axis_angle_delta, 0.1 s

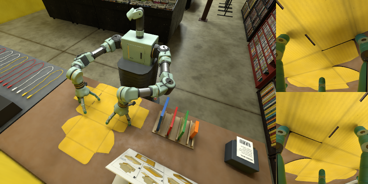R 637 -129 29, 17 20 -97, -3 98 19, 142, tips 0 -83 146, 71 41 147, -71 41 147. L 641 129 29, 17 -20 -96, 5 98 -19, 142, tips 0 84 146, 71 -41 147, -71 -41 147. Base. Camera 952 409 768, -59 -27 -76, -42 91 0

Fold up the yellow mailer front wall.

right position: -0.1 0.1 -0.2; rotation: 0.97 0.25 0.00 0.6; thumb: 0.0 0.2 0.1; index: 0.0 0.0 0.0; middle: 0.0 0.0 0.0
left position: -0.2 0.0 -0.3; rotation: -0.81 0.56 0.16 0.8; thumb: 0.0 -0.4 0.1
base: -2.4 -1.3 0.0
